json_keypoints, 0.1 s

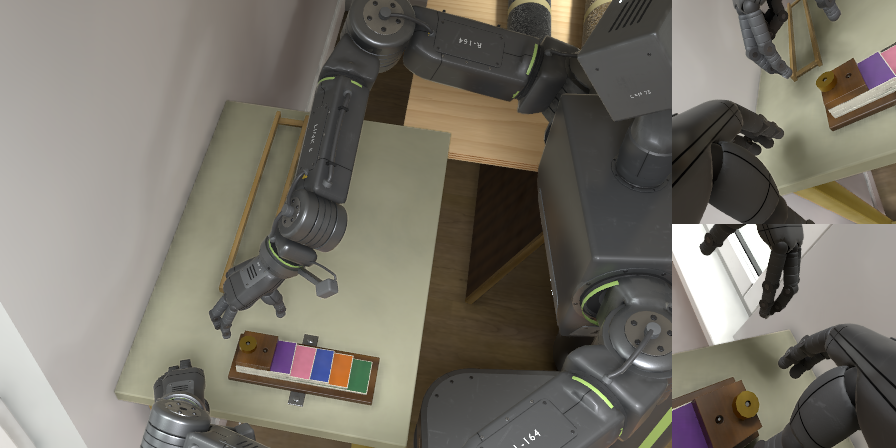R 536 67 106, 0 1 -100, 93 37 0, 69, tips 12 -2 105, 20 80 106, 5 80 106, -8 34 55, -18 33 49. L 598 197 88, 0 -7 -100, -20 98 -7, 81, tips 13 10 103, 18 -89 104, 3 -90 105, -11 -90 102, -24 -88 86. Base. Camera 414 655 1117, 1 -60 -80, -100 -3 1
{"right": {"points": [535.5, 66.4, 226.4, 494.2, 50.6, 106.2, 577.2, 83.7, 106.6], "thumb": [12.1, -2.0, 104.8], "index": [19.9, 80.0, 105.6], "middle": [5.4, 80.0, 105.5], "ring": [-8.1, 34.3, 55.0], "little": [-18.1, 32.9, 49.4]}, "left": {"points": [597.8, 206.2, 207.3, 588.3, 246.5, 84.0, 608.3, 148.2, 91.3], "thumb": [12.6, 10.3, 103.3], "index": [17.7, -89.1, 104.2], "middle": [3.3, -89.6, 105.2], "ring": [-10.5, -90.1, 102.1], "little": [-23.6, -87.9, 85.7]}, "base": [0.0, 0.0, 0.000]}

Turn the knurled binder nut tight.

{"right": {"points": [515.4, 46.6, 265.0, 473.5, 30.5, 145.0, 556.8, 63.7, 145.0], "thumb": [12.2, -2.1, 104.8], "index": [19.9, 80.3, 105.6], "middle": [5.4, 80.3, 105.5], "ring": [-8.1, 34.3, 54.4], "little": [-17.5, 33.0, 49.4]}, "left": {"points": [597.6, 205.7, 207.5, 588.2, 246.3, 84.2, 608.1, 147.9, 91.4]}, "base": [0.2, 0.0, 0.000]}
